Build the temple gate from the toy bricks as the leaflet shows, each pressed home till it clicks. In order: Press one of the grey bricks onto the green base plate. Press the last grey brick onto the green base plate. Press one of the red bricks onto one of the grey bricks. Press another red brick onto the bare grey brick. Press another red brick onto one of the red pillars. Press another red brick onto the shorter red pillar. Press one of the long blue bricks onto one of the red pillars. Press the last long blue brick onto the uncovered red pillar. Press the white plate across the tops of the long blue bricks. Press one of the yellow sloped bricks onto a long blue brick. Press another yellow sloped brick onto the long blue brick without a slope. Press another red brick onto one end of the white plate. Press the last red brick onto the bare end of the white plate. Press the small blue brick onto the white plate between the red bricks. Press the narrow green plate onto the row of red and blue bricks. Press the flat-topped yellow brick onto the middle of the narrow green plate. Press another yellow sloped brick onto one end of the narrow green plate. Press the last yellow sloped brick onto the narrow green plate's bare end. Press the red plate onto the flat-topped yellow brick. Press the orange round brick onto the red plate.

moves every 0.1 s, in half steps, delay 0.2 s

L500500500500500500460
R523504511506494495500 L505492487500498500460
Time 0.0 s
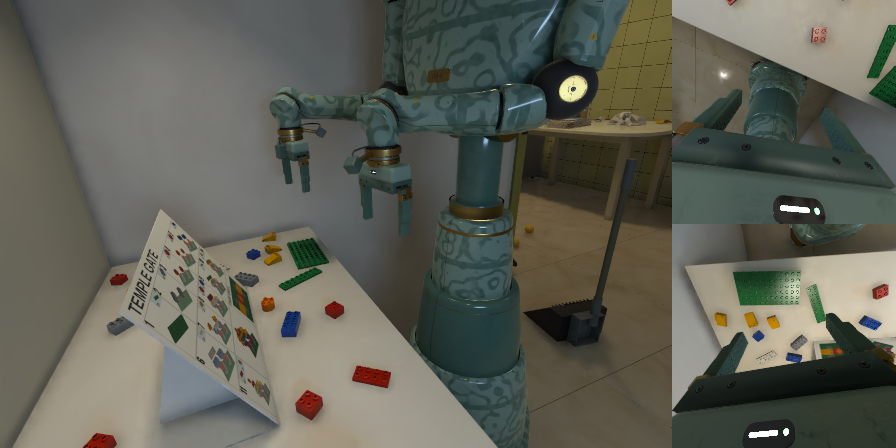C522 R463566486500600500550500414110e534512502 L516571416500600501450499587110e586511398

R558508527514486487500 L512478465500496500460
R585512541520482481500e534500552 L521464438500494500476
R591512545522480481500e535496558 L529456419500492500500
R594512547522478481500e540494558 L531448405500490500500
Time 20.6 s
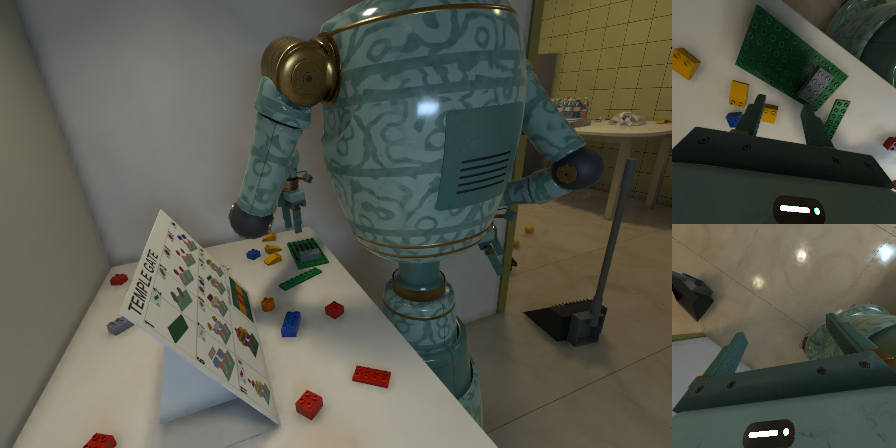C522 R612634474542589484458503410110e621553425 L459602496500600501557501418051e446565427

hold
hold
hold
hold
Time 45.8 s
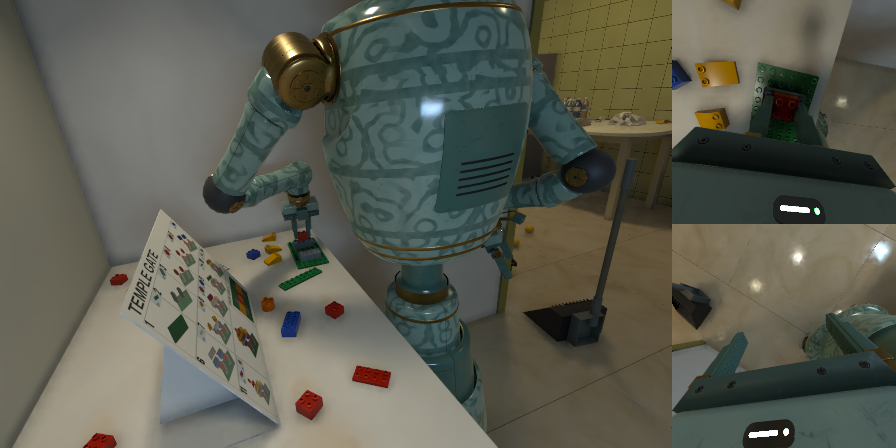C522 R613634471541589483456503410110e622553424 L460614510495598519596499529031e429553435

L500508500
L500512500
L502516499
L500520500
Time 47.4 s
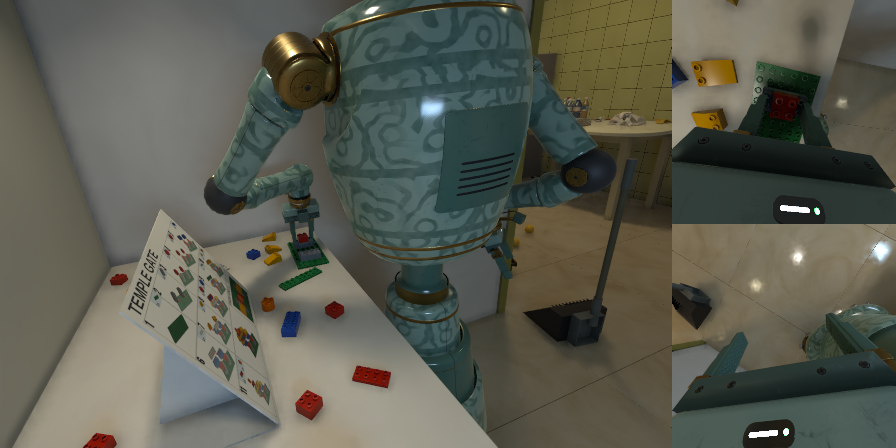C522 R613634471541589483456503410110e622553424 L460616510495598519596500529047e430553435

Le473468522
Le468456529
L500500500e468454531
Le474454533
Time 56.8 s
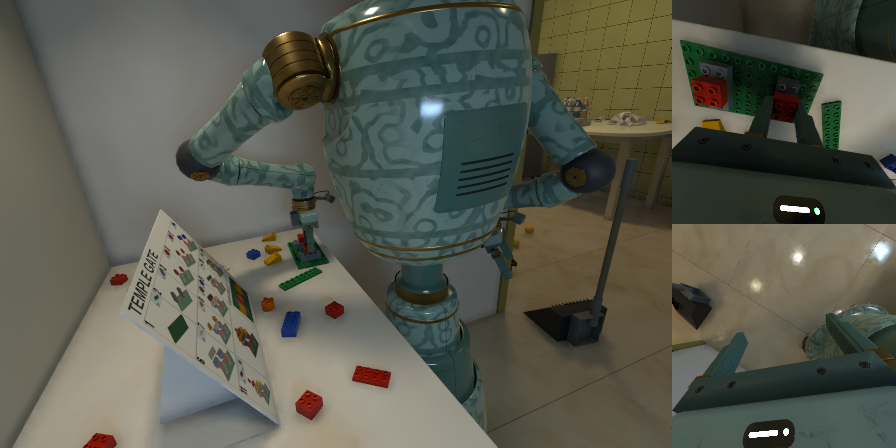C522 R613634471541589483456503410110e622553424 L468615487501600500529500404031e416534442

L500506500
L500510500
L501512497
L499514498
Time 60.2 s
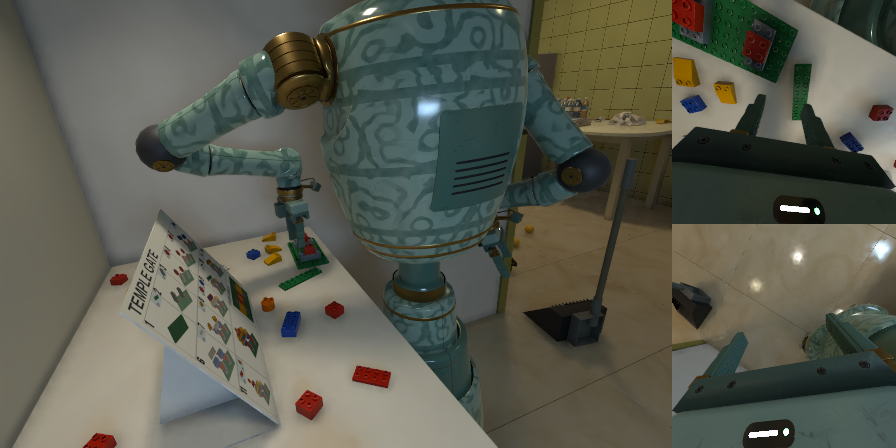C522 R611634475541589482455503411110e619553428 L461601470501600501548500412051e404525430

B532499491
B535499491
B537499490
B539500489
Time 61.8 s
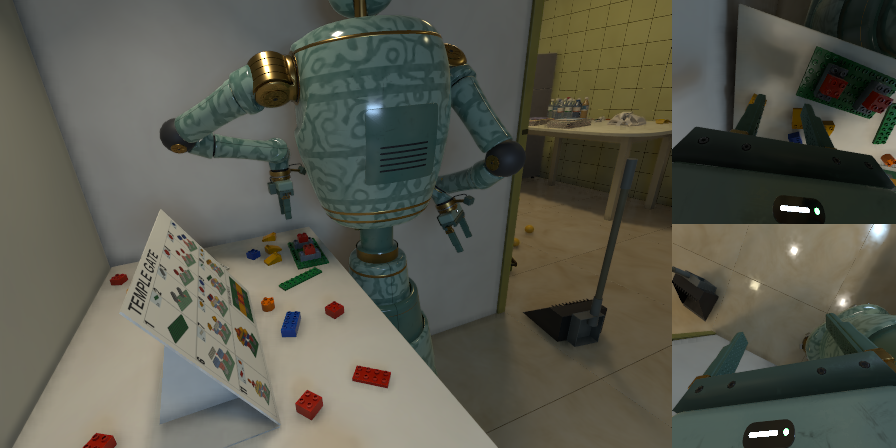C522 R596634517539589478446503416110e599553469 L446602528501600500538500408051e385525493

hold
hold
hold
hold
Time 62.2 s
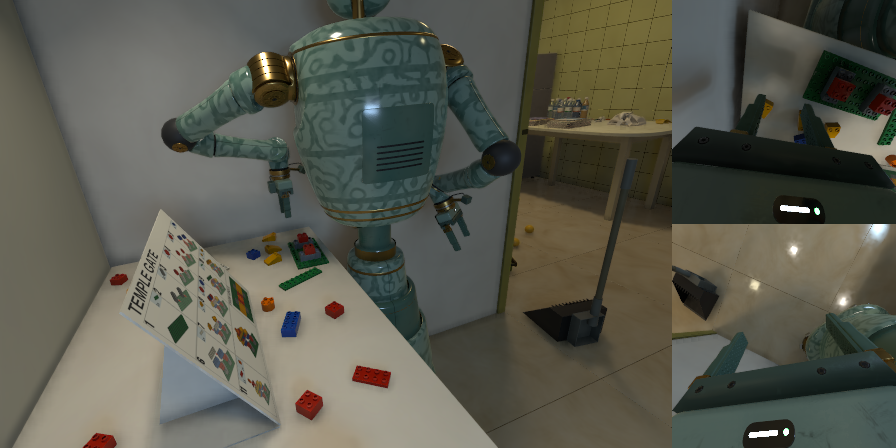C522 R595634518539589478446503416110e598553470 L445601529501600500538500407051e385525494

L477500489500496500500
L453500476501492502500
L428502462501486502500
L412502456501482502500
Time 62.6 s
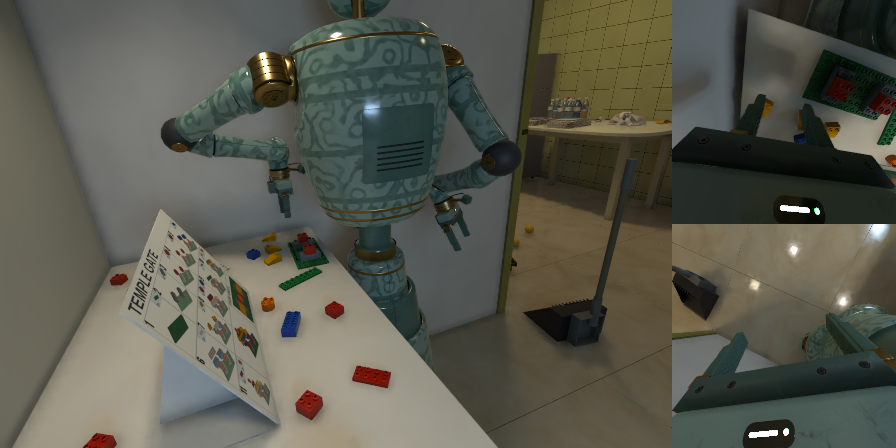C522 R595634518539589478446503416110e598553469 L442602528501600500540500408051e383522489

L401502453499478503500
L398502450500476504500
L398502450500474504500
L395502449502472504500
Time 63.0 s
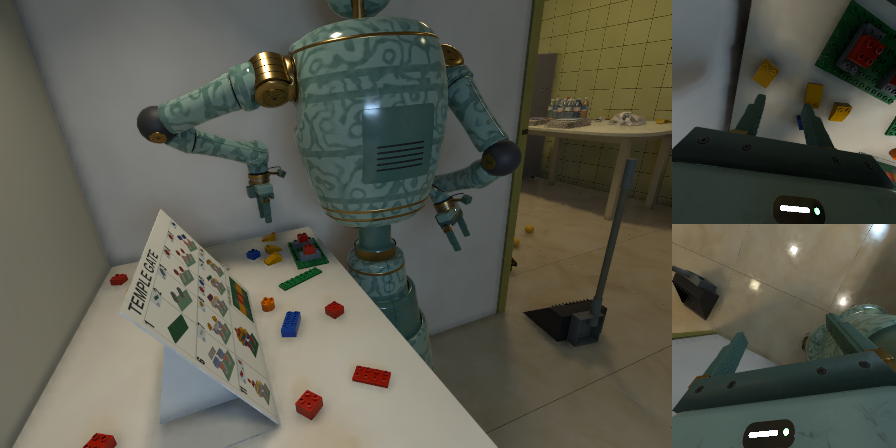C522 R595634518539589478446503416110e598553469 L427602520499600501550501413051e380514475

L398502450502472504500
L398502450500470504500
L398502450500468504500
L398502450502468504500
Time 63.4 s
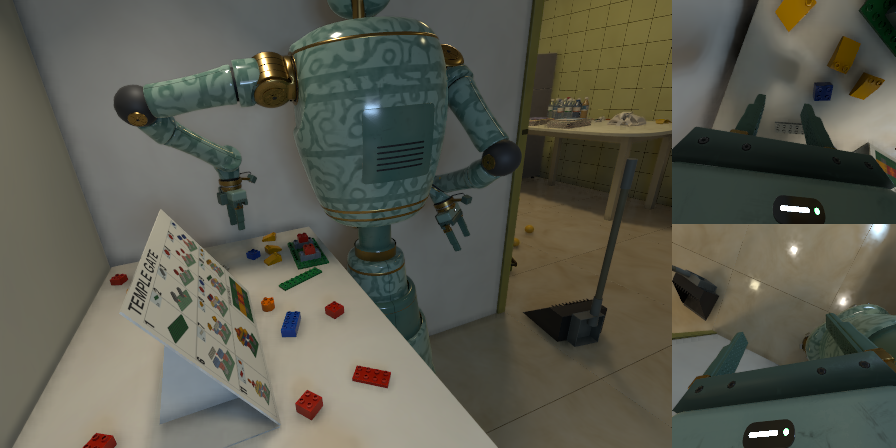C522 R595634518539589478446503416110e598553469 L402603509496600501568503427051e381500457

L397502448503468505500
L397502448503468505500
L398500450503470505500e510484475
L398500450502470504500
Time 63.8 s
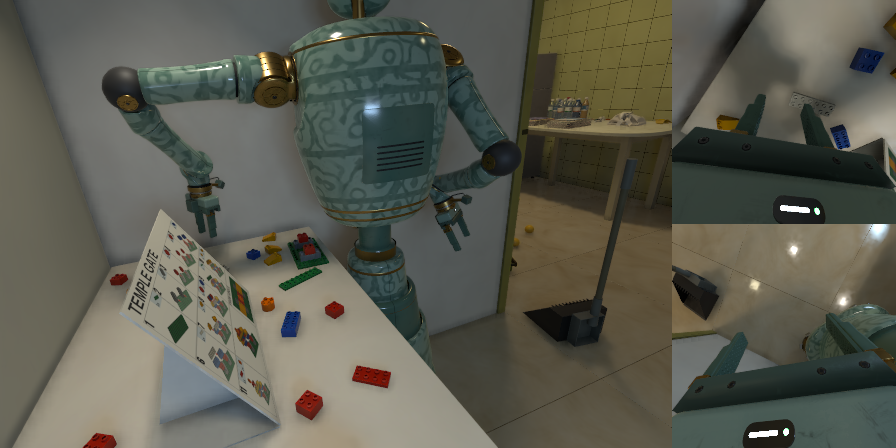C522 R595634518539589478446503416110e598553469 L381604498493600501583506444051e383493450

L398502450502470504500
L399502449502470504500
L398502450503472505500
L399502449504474505500
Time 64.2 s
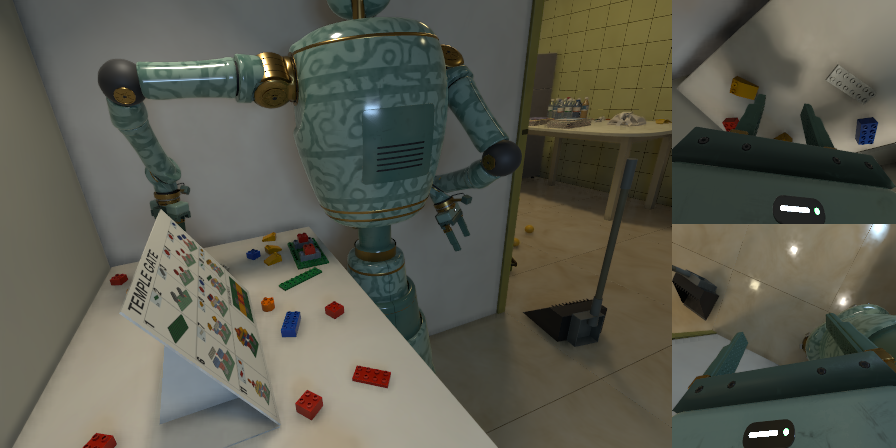C522 R595634518539589478446503416110e598553469 L359604488491600501593509464051e384492447

L399506449504474505500
L403512452502476504500
L415522459501480502500
L433532468501486502500
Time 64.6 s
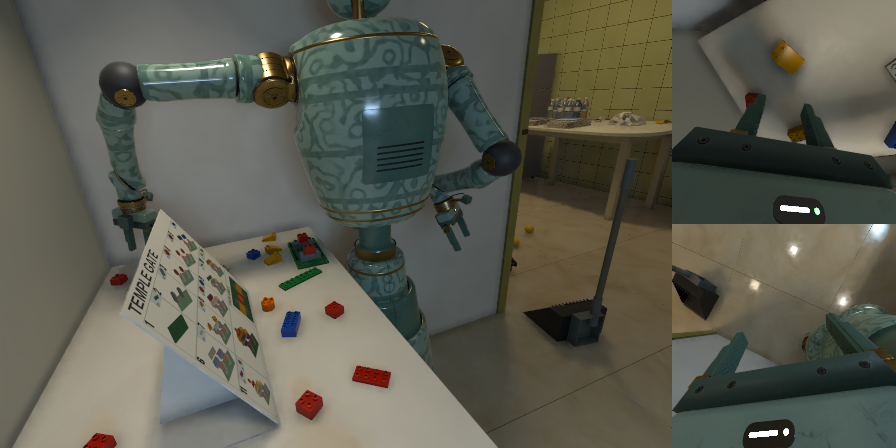C522 R595634518539589478446503416110e598553469 L341605479488599501597512481051e383494449

L459536480502490504500
L480536490
L494524496
hold
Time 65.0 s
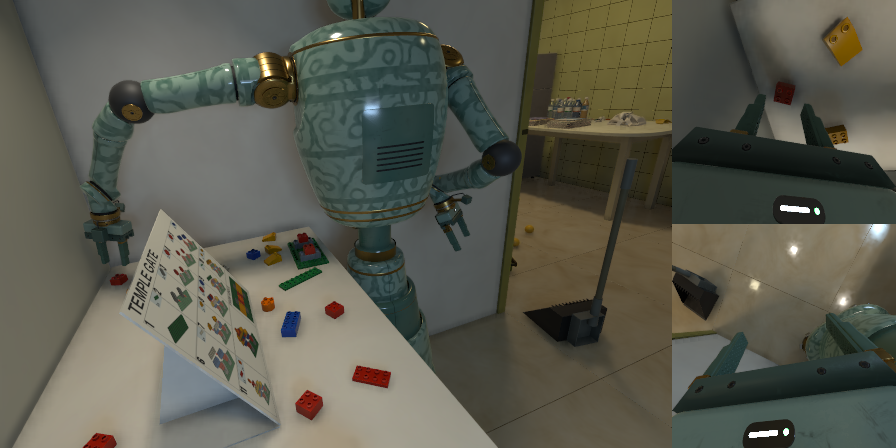C522 R595634518539589478446503416110e598553469 L326612472486599501599514493051e381504458

hold
hold
hold
L503510501
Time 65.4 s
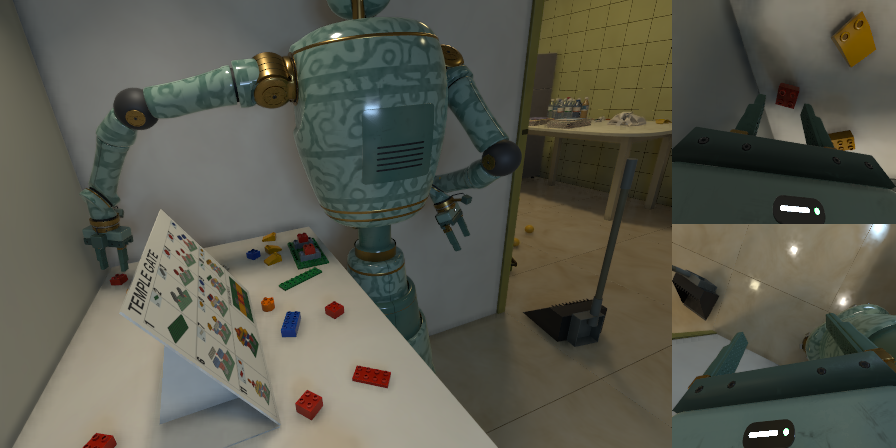C522 R595634518539589478446503416110e598553469 L326614472486599501599514493051e381505459

L504522498
L502534499
L500536500
L501530502
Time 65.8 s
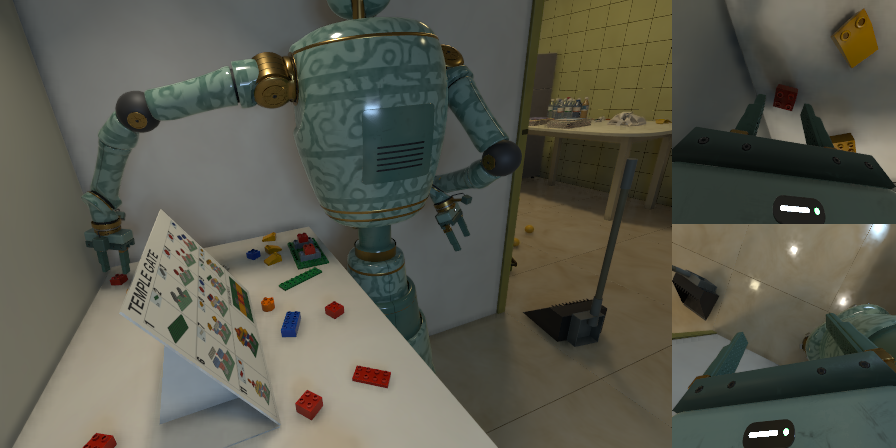C522 R595634518539589478446503416110e598553469 L326617471486599501599514493051e380507460

L502520499
L499510498
L500504500
hold
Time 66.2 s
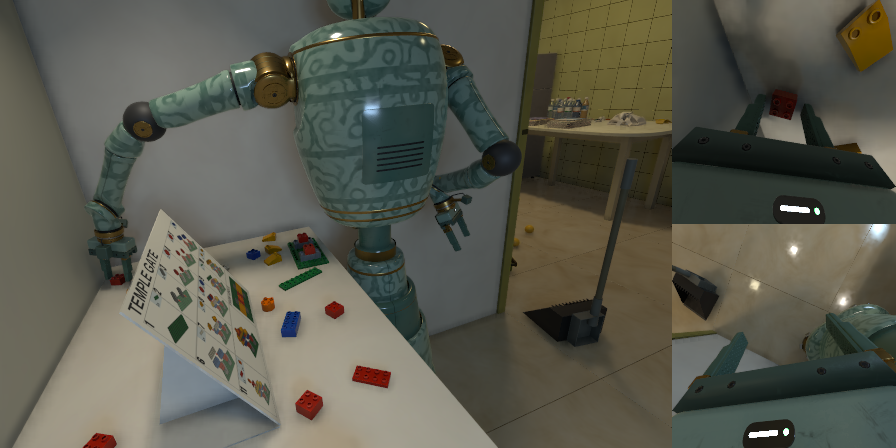C522 R595634518539589478446503416110e598553469 L326623471486599501599514493051e381514464

L501498502500500500460
L500498500500500500460
L500500500500500500460
L500500500500500500490
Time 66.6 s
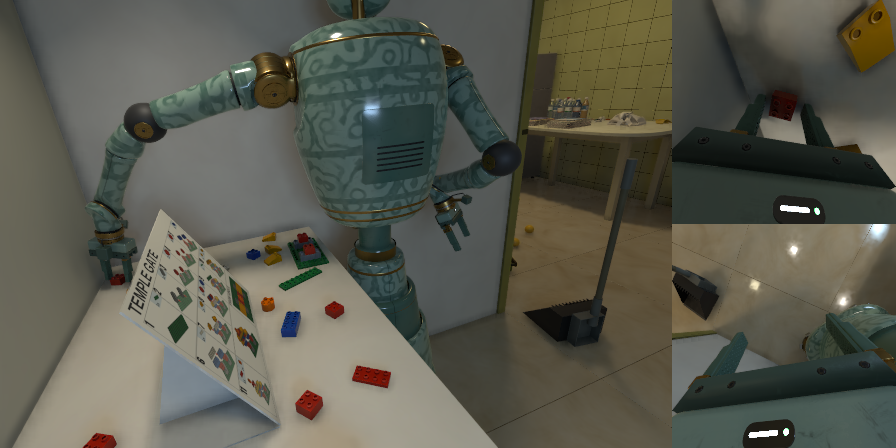C522 R595634518539589478446503416110e598553469 L326623472486599501599514493032e381514464

L502500499500500500490
L502500499500500500490
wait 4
L500474500
L504452503
L529444519
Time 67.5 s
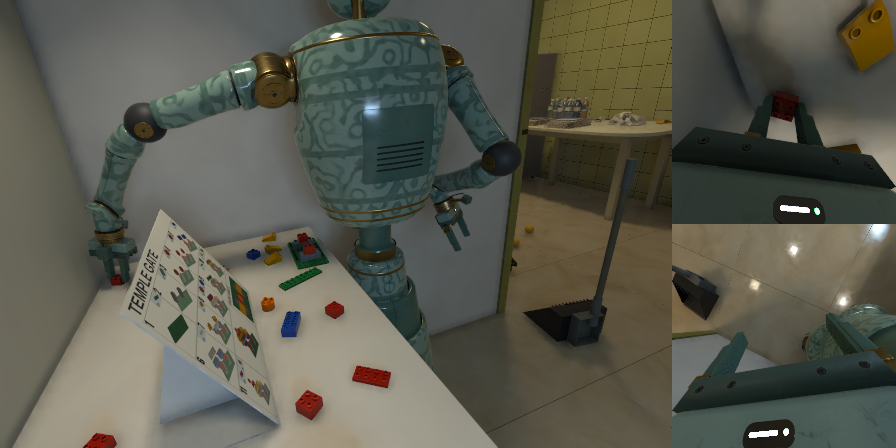C522 R595634518539589478446503416110e598553469 L326623472486599501599514493032e381512463

L562456541
L583462555
L590464561
L592464562
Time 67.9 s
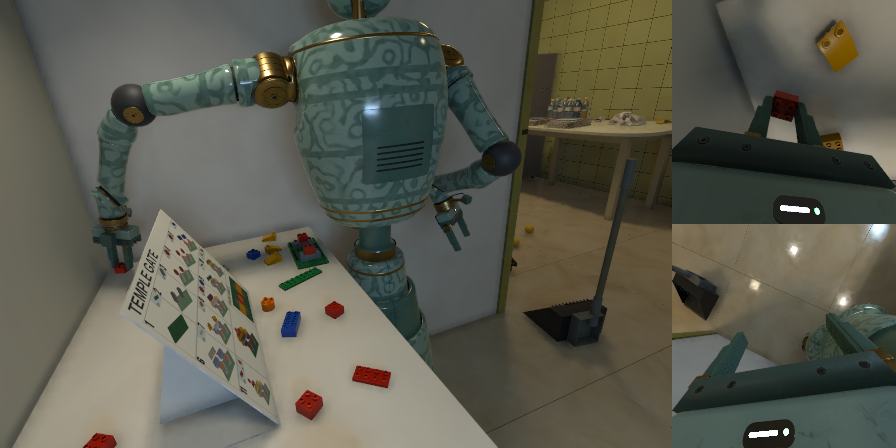C522 R595634517539589478446503416110e598553469 L334612477486599501599514493032e381499454

L592466562
L591466558
L594464556
L594460552500498500500e505492488
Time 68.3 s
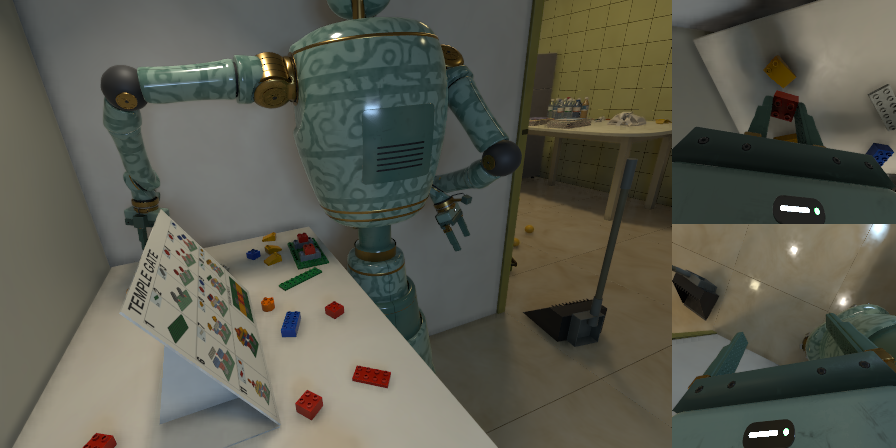C522 R595634518539589478446503416110e598553469 L353605489486599501599514493032e383493449

L594458552e505498487
L592462555e499504498
L592468560
L589474563
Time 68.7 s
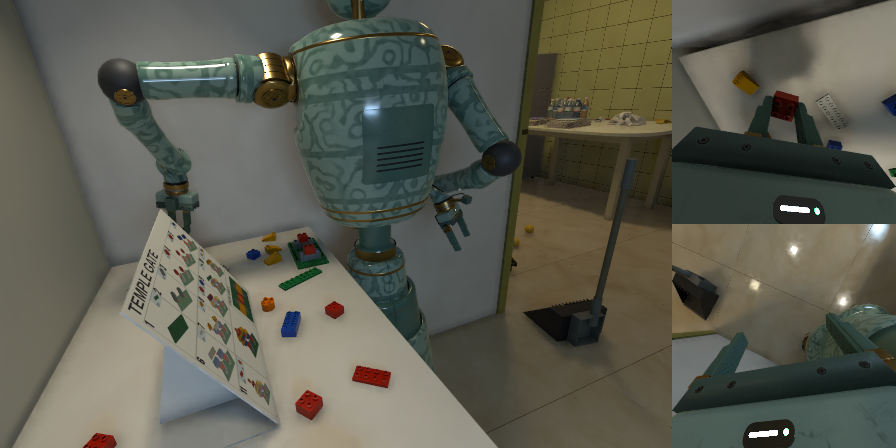C522 R595634518539589478446503416110e598552470 L372596500485599501599515493032e384492447

L583476566501498497500
L575480561
L564484553
L549490541
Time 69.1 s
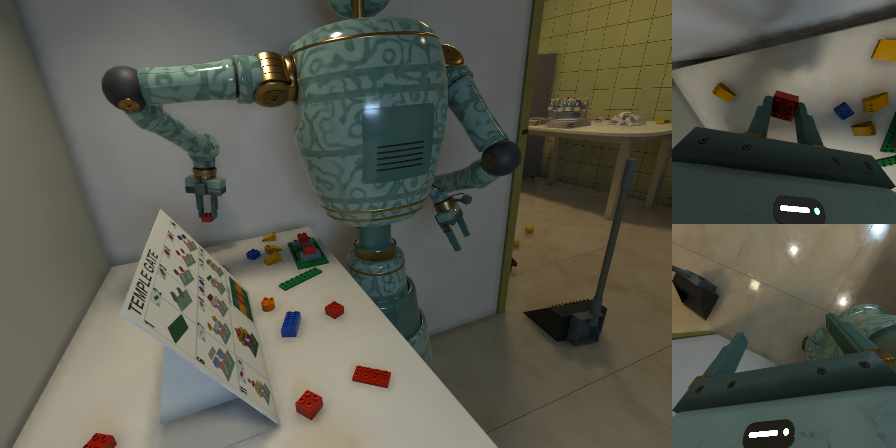C522 R595634518539589478446503416110e598553470 L388591511486599501599514494032e382496453

L535494532
L521496516
hold
hold
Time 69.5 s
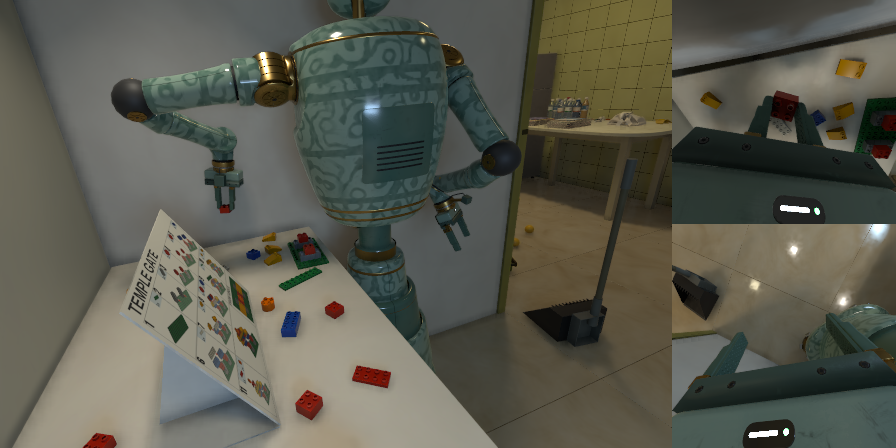C522 R595634518539589478446503416110e598553469 L399589521486599501599514494032e380502462

hold
B499499503
B496497512
B491493525
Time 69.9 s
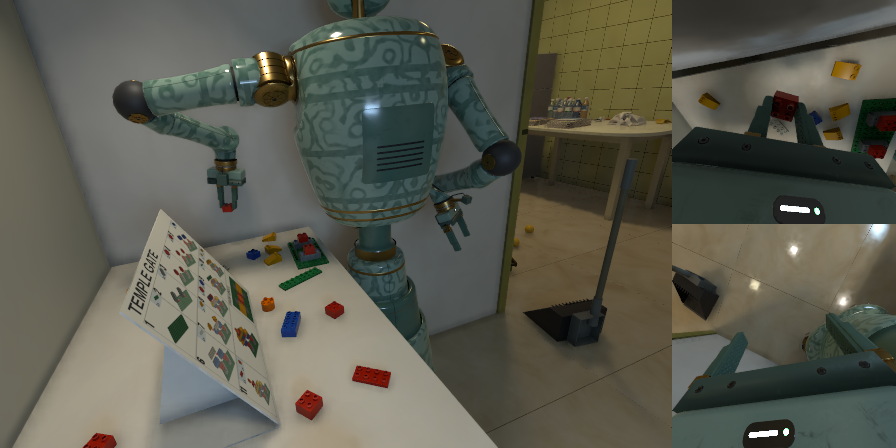C522 R595634518539589478446503416110e599553470 L400589521486599501599514494032e380502461

B486488538
B482484550
B479481561
B477479568
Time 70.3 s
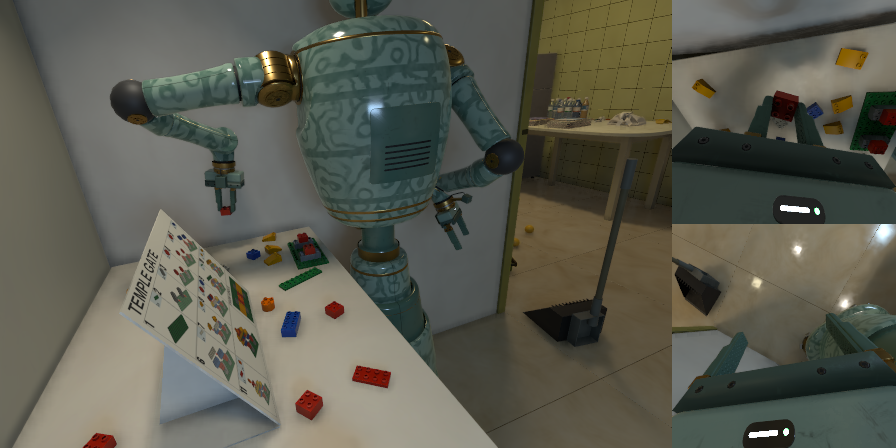C522 R597634521541589481453503412110e606553474 L402589508487599500599513502032e389502444

B474477575
B473476579
B473476579
B473476578
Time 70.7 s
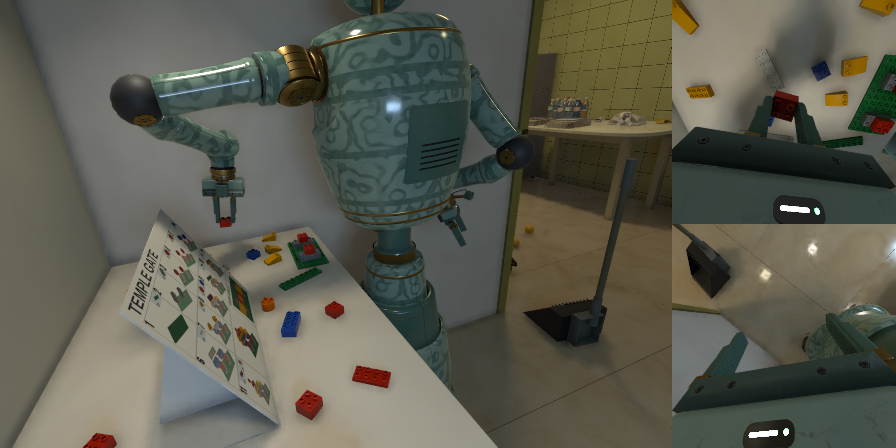C522 R600634530544589490471503404110e618553487 L411589478487599497597513522032e412502412

L499500503 B474476575
B477478569
B479481561
B482485551
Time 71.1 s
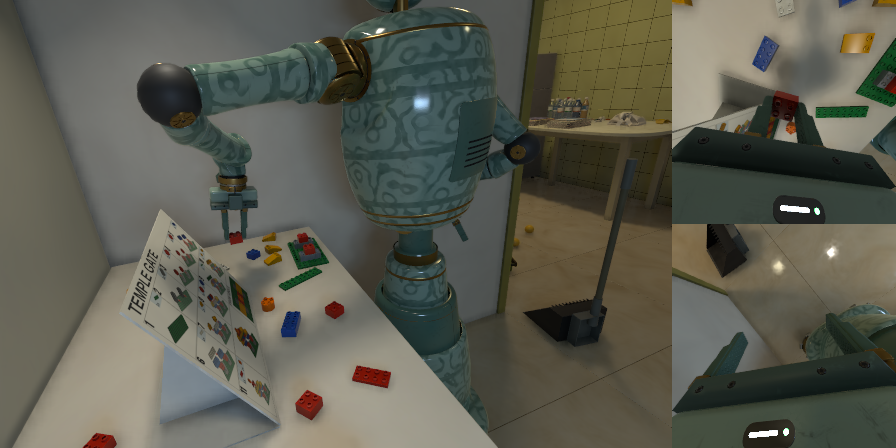C522 R601634539545589499491503400110e626553498 L426589452488599495590514540032e436502390

B486489539
B491493526
B496496512
hold
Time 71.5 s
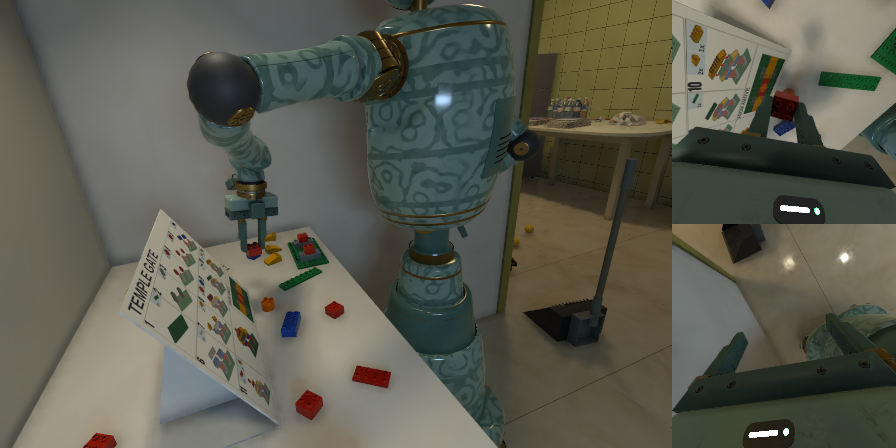C522 R601634546544589505506503400110e632553510 L441589433488599493583514554032e460502374

hold
hold
hold
hold
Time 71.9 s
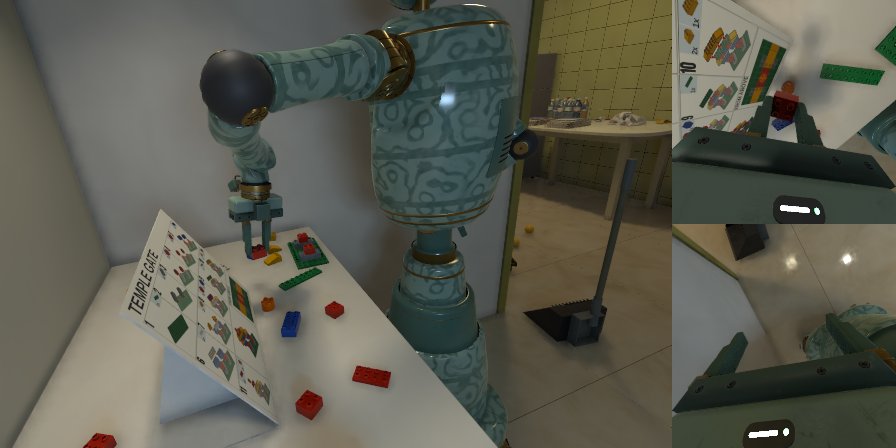C522 R601634548544589506508503400110e632553512 L443589431489599492582514555032e464502372

hold
L510504524500502500500
L523508551500506500500
L534512579500510500500
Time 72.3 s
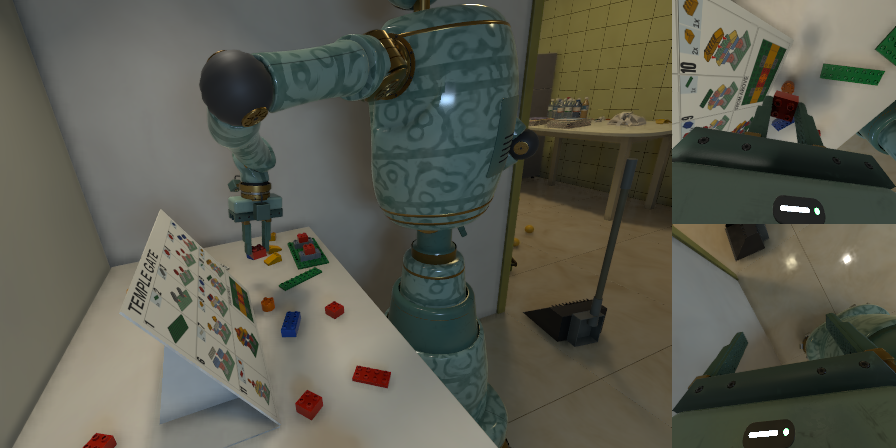C522 R601634548544589506508503400110e632552511 L443589432489599492582514555032e463502373

L540512596499512498500
L544514608501516497500
L546516611501518497500
L546516609502518499500
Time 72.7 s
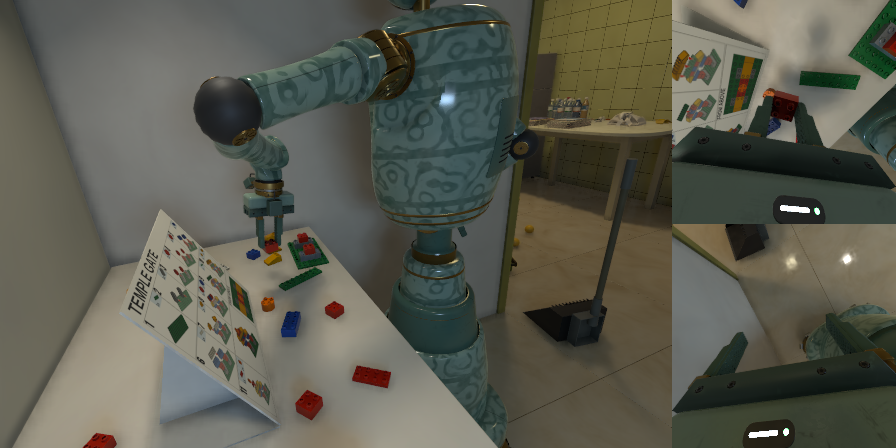C522 R601634548544589506508503400110e632553511 L451591448489599493586513549032e453514387

L546516609502518499500e464550613
L546518609499518498500
L545520605499516498500
L538534586502514499500
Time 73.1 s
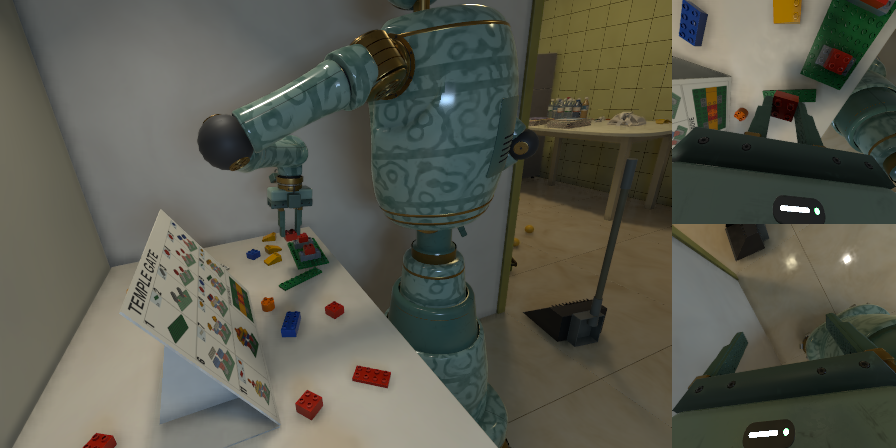C522 R601634548544589506508503400110e632553511 L460595471489599495592512537032e445525410

L526548558502510499500
L514552529502506499500
L505546511
L500528500
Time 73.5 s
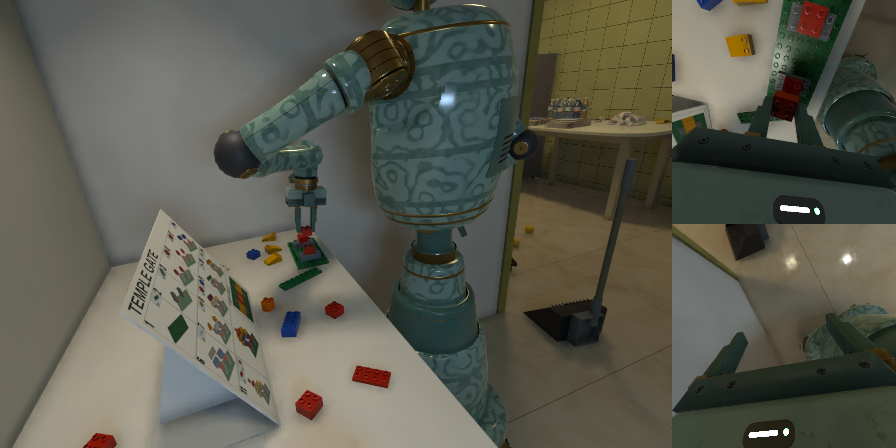C522 R601634548544589506508503400110e632553511 L467603487489599495595512529032e446533425

hold
hold
hold
L499506498
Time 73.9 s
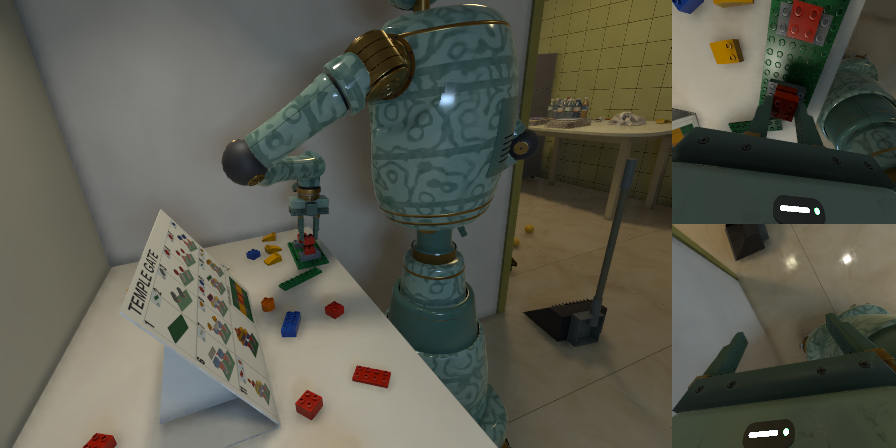C522 R601634548544589506508503400110e632553511 L467608488489599496595512528032e447535424

L498512496
L498512496
L497510499
L500512500
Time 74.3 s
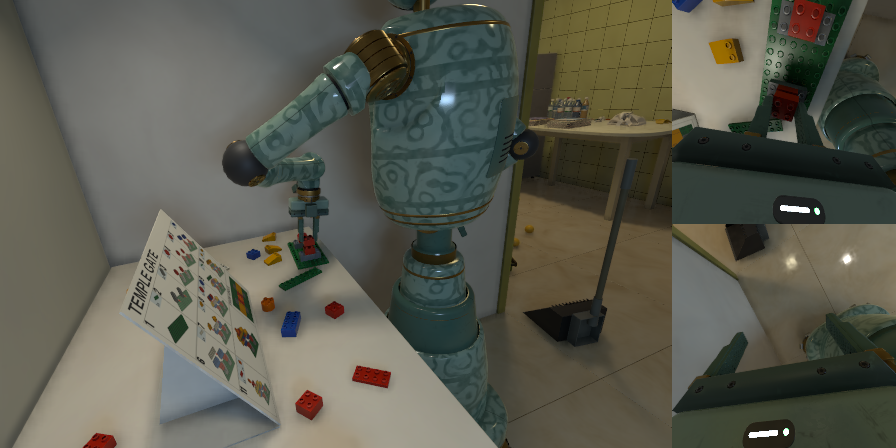C522 R601634548544589506508503400110e632553511 L467609487489599496595512529032e448536424

L502514499
L502520499
L502522499
L502522499
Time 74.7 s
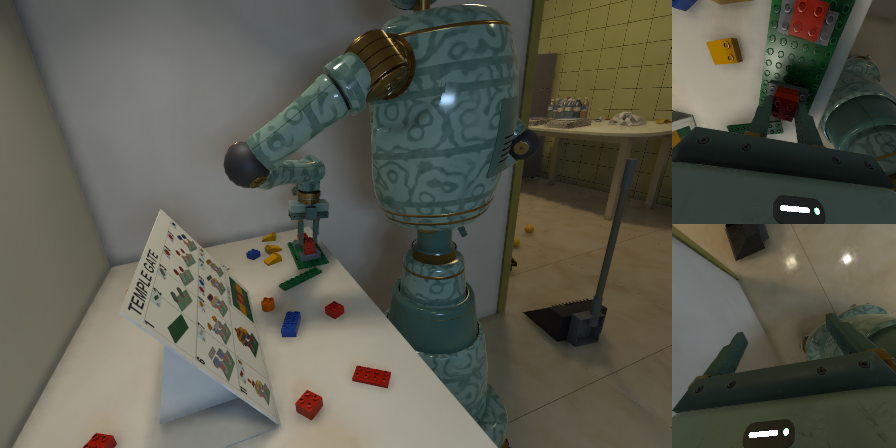C522 R601634548544589506508503400110e632552511 L467611487489599496595512529032e448537424

hold
hold
L501510497
L501502497501500497515
L502500499
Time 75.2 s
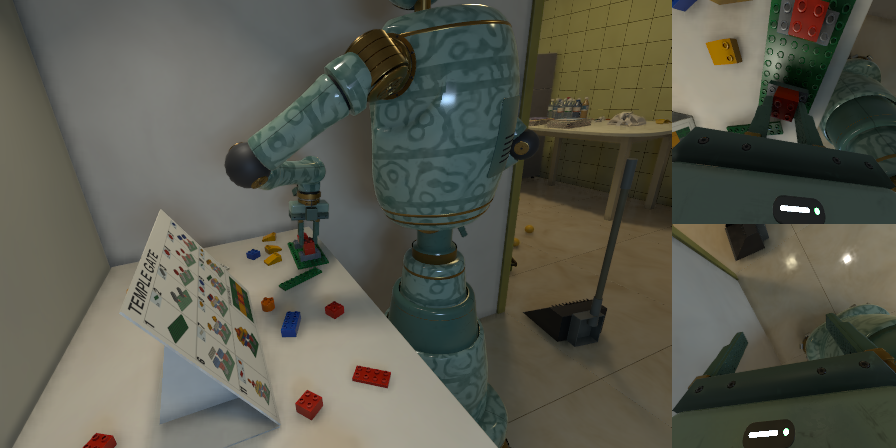C522 R601634548544589506508503400110e632553511 L467611487489599496595512529032e448537424

L502498499
hold
L500494500
L500472500
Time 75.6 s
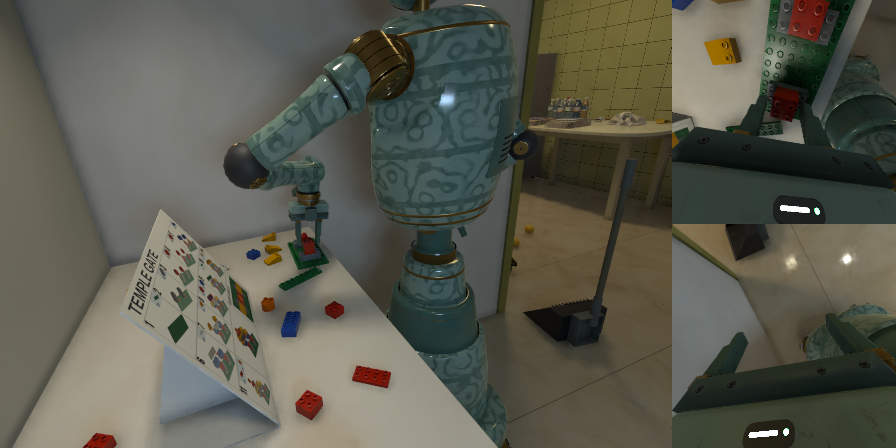C522 R601634548544589506508503400110e632553511 L467611487490599496595511529047e448536424

L499452494500500500504
L499458456
L495478413
L496494386498504501500
